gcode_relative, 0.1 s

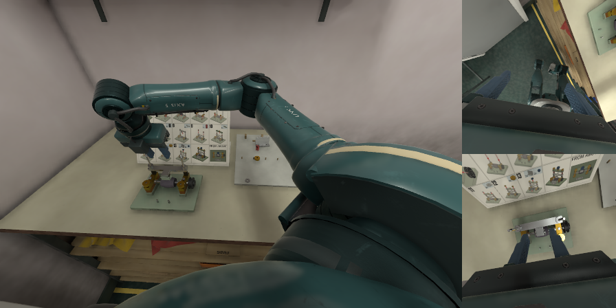R 516 -137 1022, 25 -24 -94, -70 -71 -1, 40. L 305 178 1164, 0 0 -100, 0 -100 0, 110. Base. Head -42 40. Camera 93 -57 1330, 57 -51 -64, -67 -74 0

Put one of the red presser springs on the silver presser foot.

T1 G91 G1 X-3.6 Y-22.2 Z5.9 A0.0 B0.0 C0.0 S26.5
